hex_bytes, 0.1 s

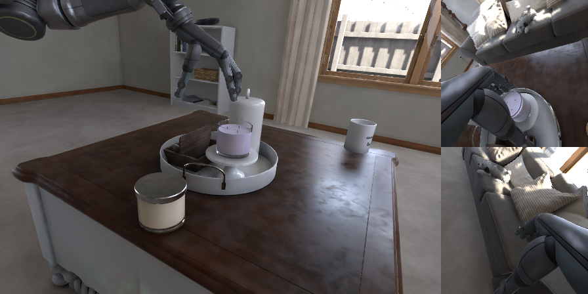R 243 73 -262, 0 100 0, 97 0 23, 114, tips 18 -13 147, 25 124 148, 5 125 149, -15 125 145, -33 123 122. L -26 118 637, 0 100 0, -100 0 -6, 114, tips 18 13 147, 25 -122 149, 4 -125 149, -15 -125 145, -33 -122 123. Camera 871, 2 38 93, 100 -6 0

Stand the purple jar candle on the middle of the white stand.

done
